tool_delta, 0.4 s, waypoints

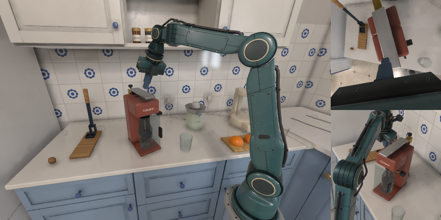R -89 127 607, -33 91 26, 85 17 49, 0. Camera 504, 0 38 93, 100 0 0

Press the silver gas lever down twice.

R505498488
